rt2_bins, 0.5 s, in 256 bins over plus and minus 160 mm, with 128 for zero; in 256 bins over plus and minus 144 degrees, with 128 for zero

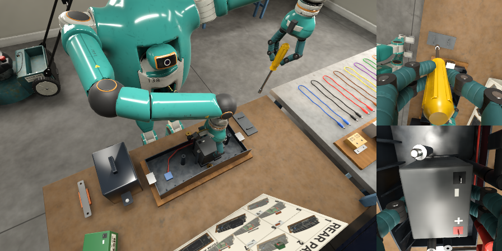R 467 43 109, -1 0 -100, -100 0 1, 63, tips 0 -41 145, 12 39 147, -12 39 146. L 391 318 364, 0 0 -100, 99 16 0, 13, tips 0 16 145, 12 -12 145, -12 -16 146. Base. Camera 706 -221 742, -47 30 -83, 47 88 6

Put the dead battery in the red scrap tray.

0 128 128 164 128 128 128 158 128 126 129 128 129 129 128 129 129 128 128 128 128 128 128 255 128 128 128 128 128 128 128 128 128 128 128 128
